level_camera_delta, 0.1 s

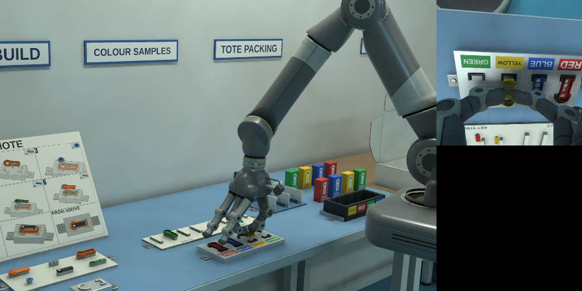R 95 570 1538, -6 100 -5, -75 -8 -66, 9, tips 0 -18 158, 30 115 164, 0 14 160, -30 116 164. Camera 605, 1 21 98, 100 -3 0

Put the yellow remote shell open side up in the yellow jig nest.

R499506500500500499497t500501499i500501500m500499499r500503497
